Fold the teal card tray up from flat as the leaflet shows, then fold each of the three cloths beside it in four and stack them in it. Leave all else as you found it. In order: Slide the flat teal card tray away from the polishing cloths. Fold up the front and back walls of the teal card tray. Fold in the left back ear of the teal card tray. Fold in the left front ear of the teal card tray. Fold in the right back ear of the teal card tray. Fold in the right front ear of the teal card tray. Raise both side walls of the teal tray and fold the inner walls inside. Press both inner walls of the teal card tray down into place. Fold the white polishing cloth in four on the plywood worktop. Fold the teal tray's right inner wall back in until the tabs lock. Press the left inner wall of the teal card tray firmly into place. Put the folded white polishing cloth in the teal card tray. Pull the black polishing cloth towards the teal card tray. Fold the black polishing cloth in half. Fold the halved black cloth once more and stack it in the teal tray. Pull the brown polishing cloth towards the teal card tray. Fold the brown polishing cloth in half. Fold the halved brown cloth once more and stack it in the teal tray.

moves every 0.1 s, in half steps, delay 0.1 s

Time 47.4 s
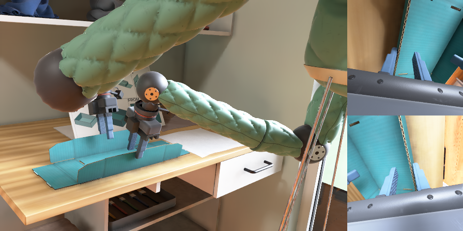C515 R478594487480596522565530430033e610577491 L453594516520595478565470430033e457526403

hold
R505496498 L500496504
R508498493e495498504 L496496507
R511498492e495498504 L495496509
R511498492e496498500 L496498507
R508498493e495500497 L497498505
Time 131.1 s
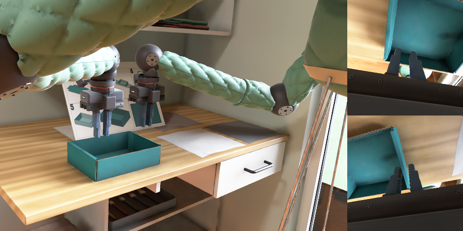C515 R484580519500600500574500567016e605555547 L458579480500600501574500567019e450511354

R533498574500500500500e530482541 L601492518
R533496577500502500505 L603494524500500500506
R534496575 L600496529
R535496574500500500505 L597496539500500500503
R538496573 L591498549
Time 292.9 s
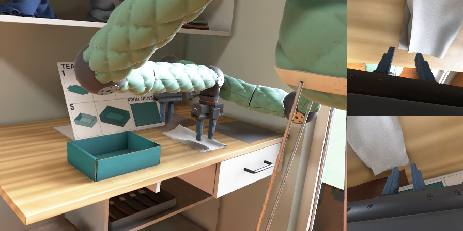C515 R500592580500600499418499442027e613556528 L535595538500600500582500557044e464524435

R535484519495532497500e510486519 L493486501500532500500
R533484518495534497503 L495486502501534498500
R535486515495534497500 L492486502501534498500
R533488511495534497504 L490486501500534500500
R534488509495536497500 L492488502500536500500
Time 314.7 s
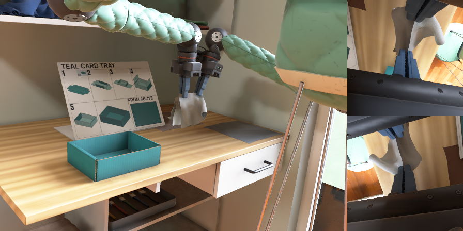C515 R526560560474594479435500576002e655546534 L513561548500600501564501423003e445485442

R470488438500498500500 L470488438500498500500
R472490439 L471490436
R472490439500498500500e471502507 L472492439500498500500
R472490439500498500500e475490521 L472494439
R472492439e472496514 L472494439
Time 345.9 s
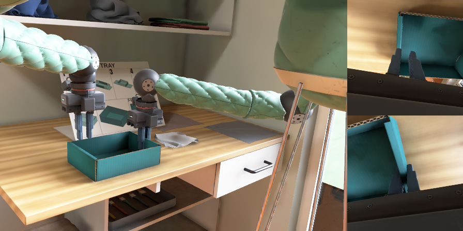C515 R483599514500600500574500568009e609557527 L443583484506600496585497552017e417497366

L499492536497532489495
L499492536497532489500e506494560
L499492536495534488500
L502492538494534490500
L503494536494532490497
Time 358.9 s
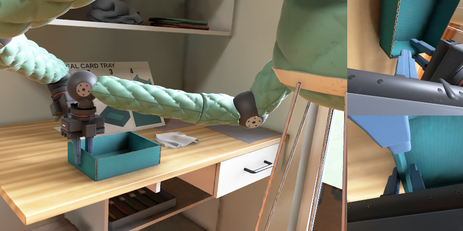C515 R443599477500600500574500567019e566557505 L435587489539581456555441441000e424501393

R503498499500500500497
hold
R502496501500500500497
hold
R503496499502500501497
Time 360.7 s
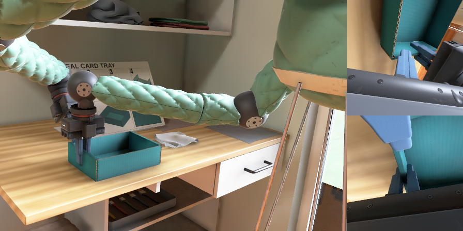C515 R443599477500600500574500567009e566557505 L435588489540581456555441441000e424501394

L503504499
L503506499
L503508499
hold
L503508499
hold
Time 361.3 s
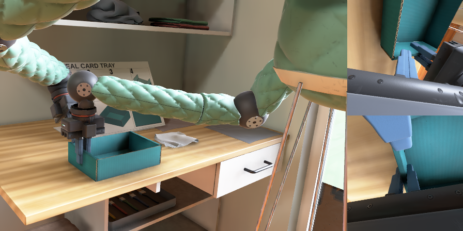C515 R443599477499600500574500567009e566557505 L435589490540580456555441441000e425502395

hold
L500510496
L500512496
L500514496
R504498502
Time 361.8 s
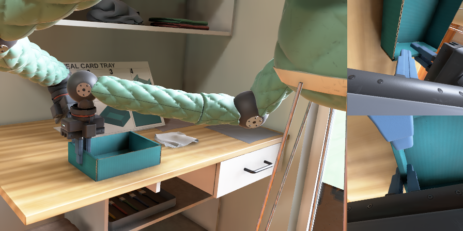C515 R443599477500600500574500567009e566557505 L435589490540580456554440441000e425502395

L500514496
hold
hold
L498510495
hold
L498512492
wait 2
L498504495e503498511
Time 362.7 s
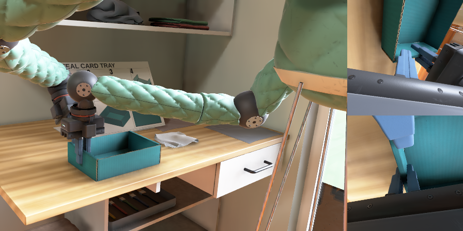C515 R443599477500600500574500568009e566557505 L435590490540580456554440441000e425502395

L500496496
L500488496
L502480496
L502480496
hold
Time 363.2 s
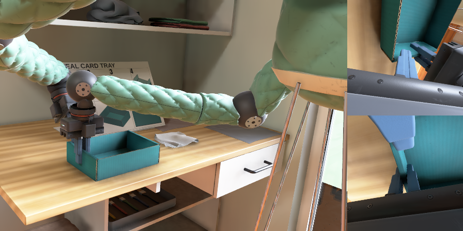C515 R442599477500600500573500568010e566557505 L435588490540581456555441441000e424501394

hold
hold
R503498499500500500515
hold
hold
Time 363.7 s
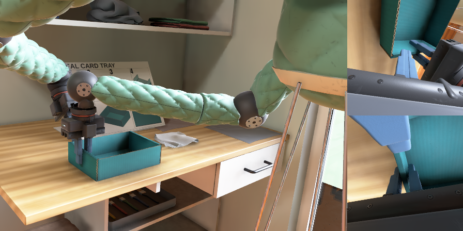C515 R443599477500600500574500568024e566557505 L435587489539581456555441441000e424500394

hold
hold
R502496501
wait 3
R503478499
R503456499
R503434499
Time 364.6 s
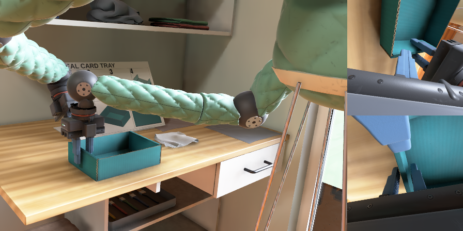C515 R443598477500600500574500568024e566557505 L435587489539581456555441441000e424500394

R506422501500500500503
R514430508503490504500
R529450518507480508507
R553470533509474509500e545488560
R574480549508472511504e568488571
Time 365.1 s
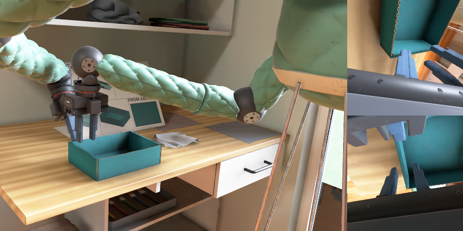C515 R446582479497600502569501573031e567554510 L435587489539581456555441441000e424500394

R581488560508470511500e583486574
R576492566508468511500
R568496571504468509500
R565498578502468508503 L503496499
R563500582501470507500 L509482505
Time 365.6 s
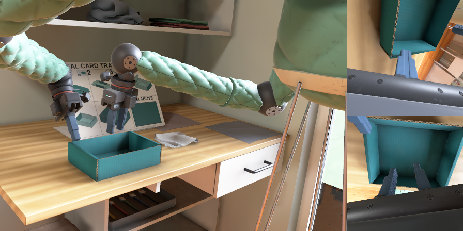C515 R464579494486599507546501589035e589551529 L435587489539581456555441441000e424500394

R560500582501470507500 L517468514502500501500
R558498582501470507500 L536468531508500507500
R557498583502470508504 L555480546516500513500e507496529
R556498585502470508500 L568490559520500518500e511498538
R555500584502470508500 L567494566521502520510
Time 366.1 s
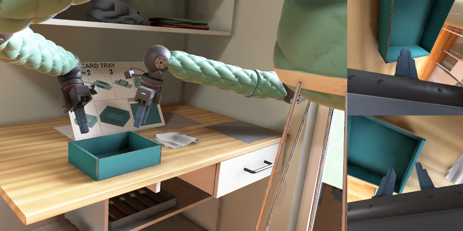C515 R480579516477597503519502598042e614542545 L442582496536585461557447438000e423498395

R554500586501470507500 L561498567523502521500
R554500586501470507503e569448540 L551498566525504520518
R551500582501470507500 L542500561525504520500
R550500584503468506500 L541498563527504521508
R547502582502468505500 L542498561526504523500e518500542
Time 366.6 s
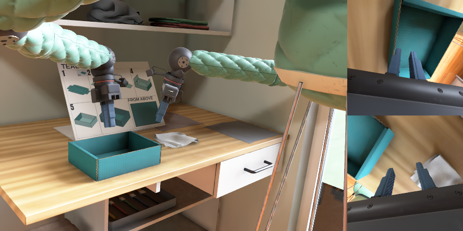C515 R494580539471596496491501600045e636528555 L457582514517596479563473428018e426498403

R542504582500468504500 L544498562525504520507e520498547
R540510585499466502500 L550498568520504518500
R538516584499466502500 L553498570514502512504
R534520580499466502500 L560500574508502507500
R529524568501466503500 L565504574504502502504
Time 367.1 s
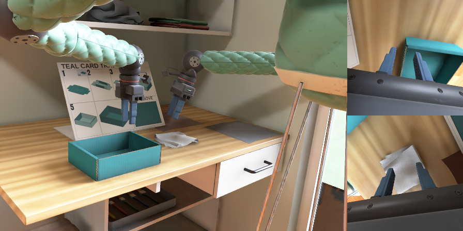C515 R507584565470594486459500591045e649516561 L471582534500600499563499423037e434499419

R520532552501470503500 L567504575502502501500e563510589
R514540533499478502500 L567508573502502501500e568510589
R508538515500486500500 L562520570502504501500e574516586
R505532507 L560534566501504498503e582524580
R502516501 L552540560
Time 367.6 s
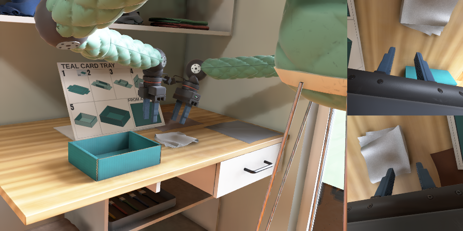C515 R511593576472594479440500580045e648517561 L488587554499600499561500421044e450502439

R501504498 L542540548
L528532533502502501500
R500496496500498500500 L518522521
L509510509
L502502501
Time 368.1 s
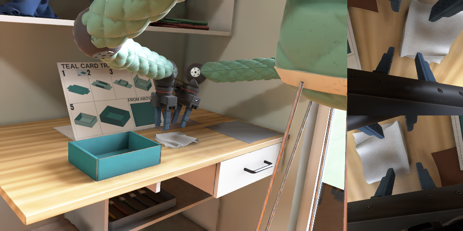C515 R511595576472594479440500580045e648517561 L496596564500600499560499420044e461506447

hold
hold
R501496498
hold
R499496497 L500494496
R498496495 L498494495
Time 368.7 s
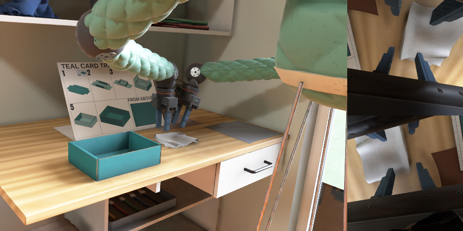C515 R511595576473594479440500580045e648517561 L497597565500600500560500420044e462506447

hold
hold
hold
R498508499502500501495 L499508497500498500496
R496522500503500499491 L496520498500498500492
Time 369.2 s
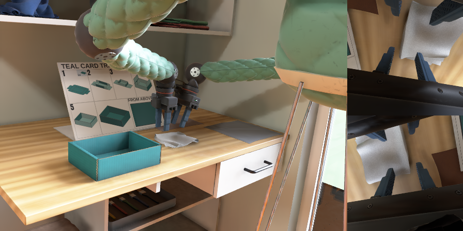C515 R511595576473594479440500580045e648517561 L496596565500600500560500420044e461506447

R496530498 L498528499
R499530497 L499528497
R502526496 L502526496
R501516498 L502518496
R501508498 L499510497
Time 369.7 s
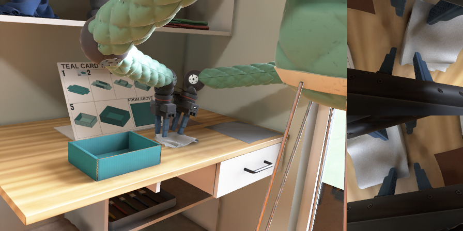C515 R510603576473594480440500580036e646520559 L496604565500600499561500421036e464510447

R501506498 L497504496
hold
hold
hold
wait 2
R500498496500500500492 L502498496502500501492
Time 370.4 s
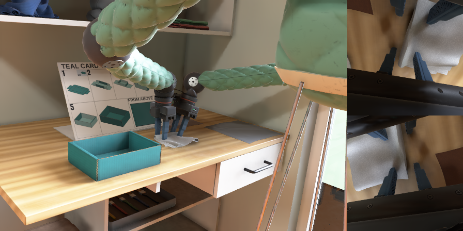C515 R510605576473594480440500580037e645521559 L496605565500600499561500421036e465511448

hold
hold
L499498497
hold
hold
R499498497502500501492 L499498497500500500490
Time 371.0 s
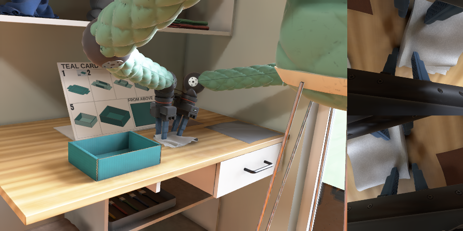C515 R510605576473594480440500580029e645521559 L496605565500600500561500421028e465511447

L499498497500500500490
R501498498500500500497
hold
hold
hold
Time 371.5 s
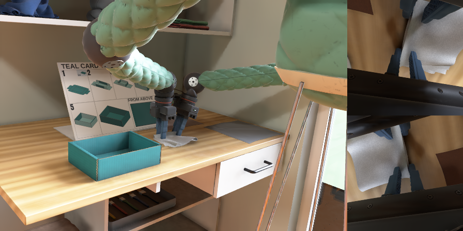C515 R510605576473594480440500580018e645521559 L496605565500600500561500421019e465511447

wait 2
R499498497500500500491 L500498496500500500491
R499498497500500500491
R499496497502500501491
hold
R501498498500500500495 L501500498500500500495
R501498498500500500495 L501500498500500500495
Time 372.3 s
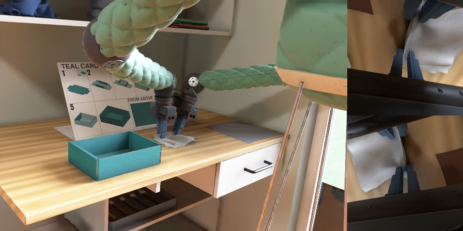C515 R510605576473594480440499580010e645521559 L496605565500600500561500421011e465511447

L500502496
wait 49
L500500496
R499496497
R499494497 L500498496
R501494498
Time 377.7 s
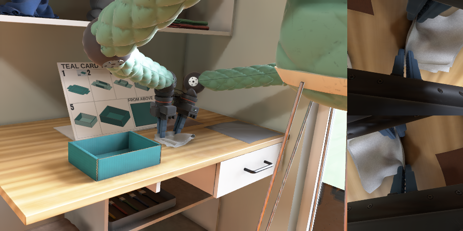C515 R510604576473594480440500580004e645521559 L496605565500600499561500421006e465510448

R501492498 L500496496
R501490498 L500492496502500501490e512496511
R501482498 L500484496e508492511
R501474498 L500476496e508492511
R499466497 L502468496e506492510
